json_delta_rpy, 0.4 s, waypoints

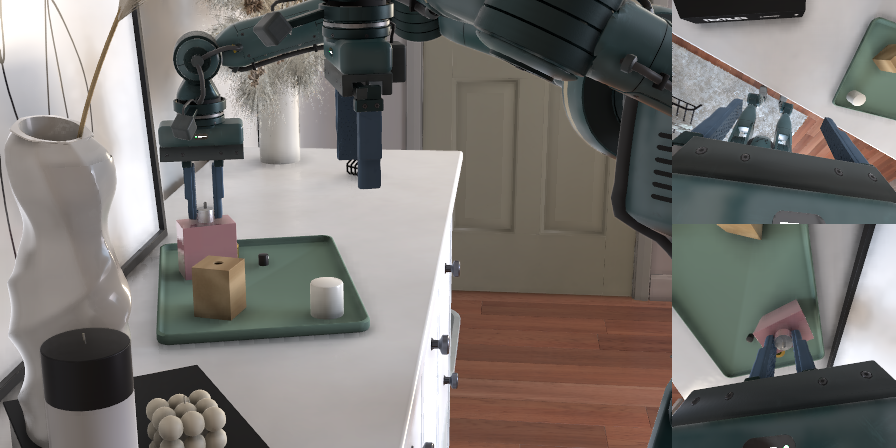R 551 -475 1056, 0 -1 -100, 100 -6 0, 23. L 415 -38 1217, 0 0 -100, 0 -100 0, 110. Base. Camera 598 1008 1467, -15 -95 -28, -99 16 -2

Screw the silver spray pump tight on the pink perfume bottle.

{"right": {"position": {"x": 0.0, "y": 0.3, "z": -3.0}, "rotation": {"roll": -0.1, "pitch": 0.0, "yaw": -10.0}, "grip": 0.00}, "left": {"position": {"x": -0.2, "y": 0.1, "z": 0.1}}}
